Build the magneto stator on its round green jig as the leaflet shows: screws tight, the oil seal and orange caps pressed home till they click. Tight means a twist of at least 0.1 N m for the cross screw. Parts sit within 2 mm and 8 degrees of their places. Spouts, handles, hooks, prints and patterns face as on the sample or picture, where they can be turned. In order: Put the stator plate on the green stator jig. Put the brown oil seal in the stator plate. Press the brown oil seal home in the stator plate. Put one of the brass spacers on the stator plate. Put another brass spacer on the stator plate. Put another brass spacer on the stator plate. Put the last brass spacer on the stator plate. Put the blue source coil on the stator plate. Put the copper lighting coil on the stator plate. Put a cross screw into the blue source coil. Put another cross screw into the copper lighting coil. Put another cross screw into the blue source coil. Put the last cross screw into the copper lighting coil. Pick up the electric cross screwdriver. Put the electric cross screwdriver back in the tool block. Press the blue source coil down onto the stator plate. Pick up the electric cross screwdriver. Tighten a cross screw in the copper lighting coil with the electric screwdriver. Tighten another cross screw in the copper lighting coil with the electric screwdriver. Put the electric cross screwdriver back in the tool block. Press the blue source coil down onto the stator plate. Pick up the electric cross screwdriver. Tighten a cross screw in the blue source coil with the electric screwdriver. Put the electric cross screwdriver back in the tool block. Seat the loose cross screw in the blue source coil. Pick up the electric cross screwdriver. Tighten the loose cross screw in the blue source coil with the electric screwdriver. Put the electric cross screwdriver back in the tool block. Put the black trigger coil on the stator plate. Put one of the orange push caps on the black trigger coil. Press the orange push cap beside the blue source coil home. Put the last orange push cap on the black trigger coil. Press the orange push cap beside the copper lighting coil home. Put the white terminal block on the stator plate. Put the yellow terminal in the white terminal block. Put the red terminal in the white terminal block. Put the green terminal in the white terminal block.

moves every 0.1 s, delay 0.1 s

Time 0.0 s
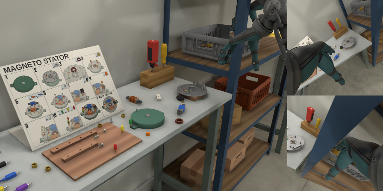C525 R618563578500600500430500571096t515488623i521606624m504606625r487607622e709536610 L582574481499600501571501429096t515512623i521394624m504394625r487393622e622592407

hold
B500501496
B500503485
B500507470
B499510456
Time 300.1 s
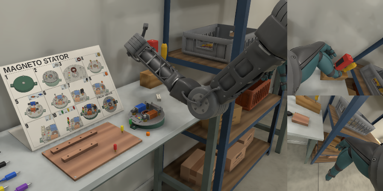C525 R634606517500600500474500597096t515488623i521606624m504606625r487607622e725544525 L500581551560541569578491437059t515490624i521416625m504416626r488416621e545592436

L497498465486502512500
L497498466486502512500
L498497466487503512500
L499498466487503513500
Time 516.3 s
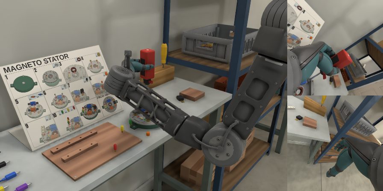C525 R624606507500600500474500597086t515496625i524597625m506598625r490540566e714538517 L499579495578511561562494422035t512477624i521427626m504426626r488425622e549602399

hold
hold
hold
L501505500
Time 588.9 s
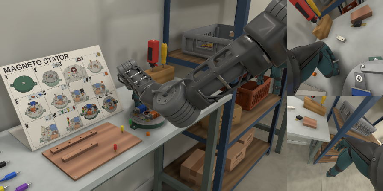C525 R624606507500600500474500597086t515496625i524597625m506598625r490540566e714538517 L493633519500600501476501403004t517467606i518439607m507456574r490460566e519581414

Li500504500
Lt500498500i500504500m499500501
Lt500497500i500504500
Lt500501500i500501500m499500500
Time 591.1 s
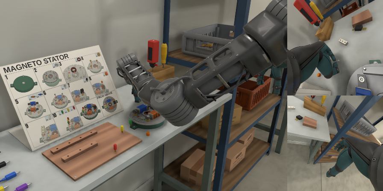C525 R624606507500600500474500597086t515496625i524597625m506598625r490540566e714538517 L493627519500600501476501403001t517466606i519444608m506456571r490460563e518579413

hold
L500488500
L500475500500499500500
L499467497500497502500
L499469493500494504500
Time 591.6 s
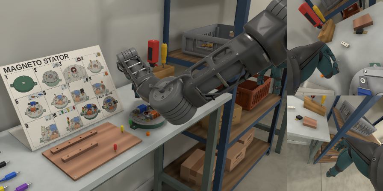C525 R624606507500600500474500597086t515496625i524597625m506598625r490540566e714538517 L493619518499600501478501403001t517466606i519444608m506456571r490460563e515577411

L499477487500490508500
L499485484500487511500
L499492483500486511500
L499497483500486511500
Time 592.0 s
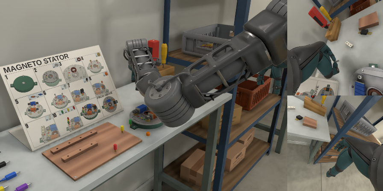C525 R624606507500600500474500597086t515496625i524597625m506598625r490540566e714538517 L492611512485599499495499400001t517466606i519444608m506456571r490460563e513574401

L499500483500486512500
L499500483500486512500
L499500483500485512500
L499501484499485512500
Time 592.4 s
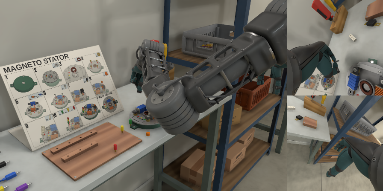C525 R624606507500600500474500597086t515496625i524597625m506598625r490540566e714538517 L491611505468595494516500401001t517466606i519444608m506456571r490460563e515575394

L499501484498486512500
L498501484497486511500
L498501484495486511500
L498501485494486511500
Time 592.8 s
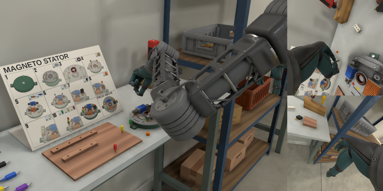C525 R624606507500600500474500597086t515496625i524597625m506598625r490540566e714538517 L489611497456588482537500407001t517466606i519444608m506456571r490460563e517578393

L498500486494485511500
L497501485494485510500
L497501485493486510500
L497502485493486511500
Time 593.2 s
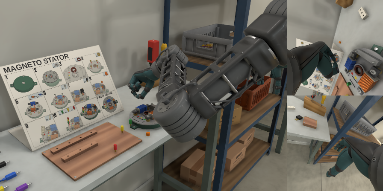C525 R624606507500600500474500597086t515496625i524597625m506598625r490540566e714538517 L488611490449578465556499417001t517466606i519444608m506456571r490460563e519580397

L498504485493486511500
L498508485494486510500
L498514489495489507500
L499519493497493505500
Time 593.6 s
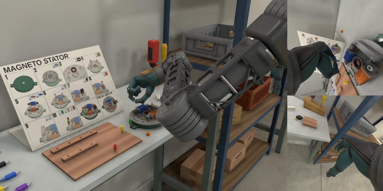C525 R624606507500600500474500597086t515496625i524597625m506598625r490540566e714538517 L487615483447567448571501430001t517466606i519444608m506456571r490460563e521583401

L500513497
L500505499
hold
hold
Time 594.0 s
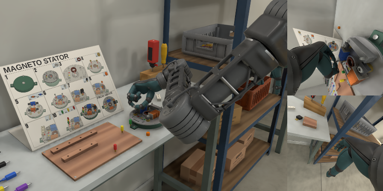C525 R624606507500600500474500597086t515496625i524597625m506598625r490540566e714538517 L487618482447565446573502431001t517466606i519444608m506456571r490460563e522585401

hold
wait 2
L500501500499506502500
L500503500498510504500
L500503499498508503500
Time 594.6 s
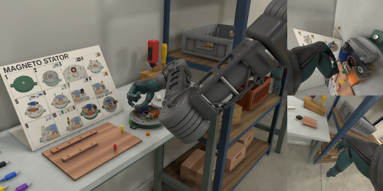C525 R624606507500600500474500597086t515496625i524597625m506598625r490540566e714538517 L486618483443564448569503427001t517466606i519444608m506456571r490460563e521583399

L500502500
L500502501
L500503500
L501502500496500505500
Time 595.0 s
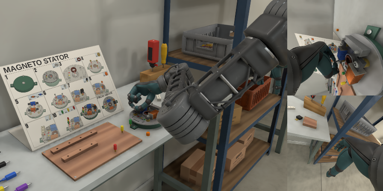C525 R624606507500600500474500597086t515496625i524597625m506598625r490540566e714538517 L486619483439562450565503424001t517466606i519444608m506456571r490460563e521583398

L502501501492500510500
L503501503490500513500
L502501502489500513500
L502501502490500512500e501501514
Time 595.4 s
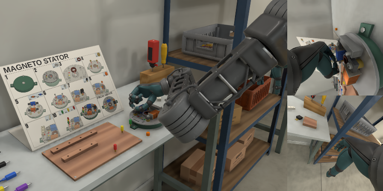C525 R624606507500600500474500597086t515496625i524597625m506598625r490540566e714538517 L487619483431547444565504424001t517466606i519444608m506456571r490460563e522585403

L502501502491500511500
L501501502493500508500
L501502501496500505500
L501501500498500503500
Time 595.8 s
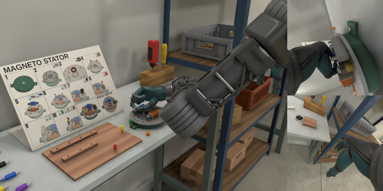C525 R624606507500600500474500597086t515496625i524597625m506598625r490540566e714538517 L487619484426530439564504424001t517466606i519444608m506456571r490460563e523585408

hold
hold
hold
Lt500499500i500501500
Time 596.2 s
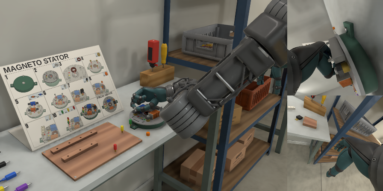C525 R624606507500600500474500597086t515496625i524597625m506598625r490540566e714538517 L487619484426528439564504424001t517466606i519444608m506456571r490460563e523585408

Lt500501500i500499500
Lt500504501i500497500
Lt500506501i499495500
Lt500504500i499494500
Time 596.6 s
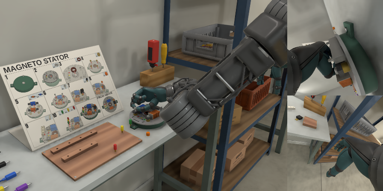C525 R624606507500600500474500597086t515496625i524597625m506598625r490540566e714538517 L487619484426528439564504424004t517468607i519442608m506456571r490460563e523585408

Lt500500499m500500501r500500501
Lm500500502r500500502
hold
Lm500500502
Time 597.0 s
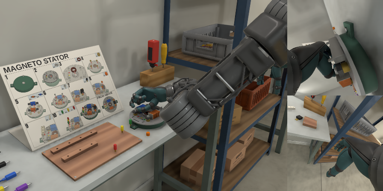C525 R624606507500600500474500597086t515496625i524597625m506598625r490540566e714538517 L487619483426528439564504424008t517469606i518436608m506456574r490460565e523585408

Lr500500501
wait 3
L500495500
L500490500
L499492500
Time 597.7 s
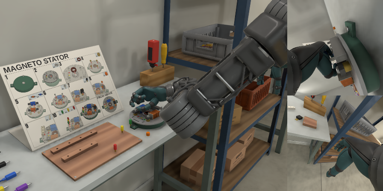C525 R624606507500600500474500597086t515496625i524597625m506598625r490540566e714538517 L487617483426528439564504424008t517469606i518436608m506457574r490460566e523585408

hold
L500499500
hold
hold
hold
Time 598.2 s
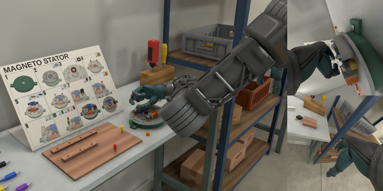C525 R624606507500600500474500597086t515496625i524597625m506598625r490540566e714538517 L487616483426528439564504424008t517469606i518436608m506457574r490460566e522585408

Lt500501501i500499502m500500501
Lt501507509i499491511m499499512r500501505
Lt501522517i498476517m498490532r499499525
Lt499535516i501465513m498461546r498473550
Lt499531508i503473505m498441537r498445549
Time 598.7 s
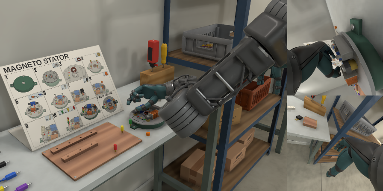C525 R624606507500600500474500597086t515496625i524597625m506598625r490540566e714538517 L487616483426528439564504424047t518491624i516411625m504446608r489458595e522585408

Lt497520500i505484499m500456518r498437527
Lt498509498i503493499m500475502r500463506
Lm500489499r500483498
Lr500493499
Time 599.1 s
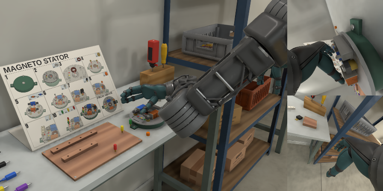C525 R624606507500600500474500597086t515496625i524597625m506598625r490540566e714538517 L487616484426528439564504424096t515511623i521395624m504397625r488398622e522585408

hold
L500494500t500489501i500512501m500512500r500511500
L500483500r500511500
L499473500t500486501i501512500m500512500r500510499
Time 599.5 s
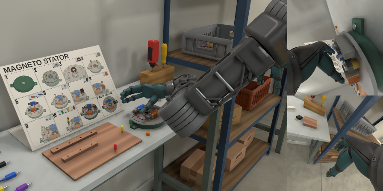C525 R624606507500600500474500597086t515496625i524597625m506598625r490540566e714538517 L487613484426528439564504423083t515503625i520406626m504404625r488403622e521584407

L499468500t500489500i501509499m500511500r500510499
L500466500t500494500i500502500m500503500r500507500
L500466500t501480499i499510500m500507500r500507500
L500465503502500498500t500494500i500505500m500502500
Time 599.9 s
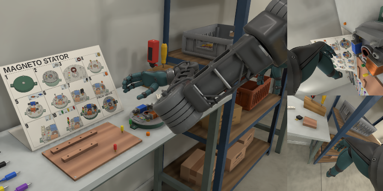C525 R624606507500600500474500597086t515496625i524597625m506598625r490540566e714538517 L487599484426528439564504423063t515490625i521413626m504412625r488413622e518580407

L501464508505500494500t501480497i500514499m500508499
L502468514508500490500t499508500i500497500m500501500e496495512
L502475518510499488500i500495500
L502482520511499487500
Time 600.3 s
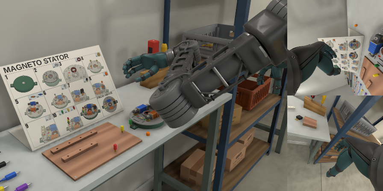C525 R624606507500600500474500597086t515496625i524597625m506598625r490540566e714538517 L488586489430544443565504424055t515487624i521417625m504416625r488415621e517578411

L503489520512500486500
L502493520513500486500
L502496520513500487500
L502497520512500487500
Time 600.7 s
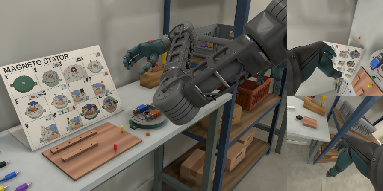C525 R624606507500600500474500597086t515496625i524597625m506598625r490540566e714538517 L489584498442566453566505425061t515491624i521415625m504415625r488415621e520581418

L502498519512500486500
L502498519512500486500
L502498519512500486500
L501498519512500487500
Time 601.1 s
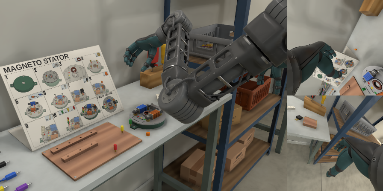C525 R624606507500600500474500597086t515496625i524597625m506598625r490540566e714538517 L491584506458584466567504426061t515491624i521415625m504415625r488415621e524584424

L501499519512500487500
L501499519513500486500
L502499519513500486500
L502499518512500487500
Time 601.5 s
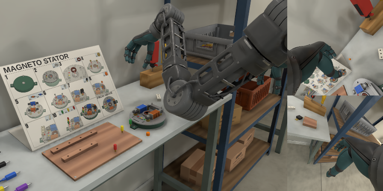C525 R624606507500600500474500597086t515496625i524597625m506598625r490540566e714538517 L492584515477596483568503426061t515491624i521415625m504415625r488415621e529586429

L502499518512500487500
L501499519513500487500
L501500519513500487500
L501501518513500487500
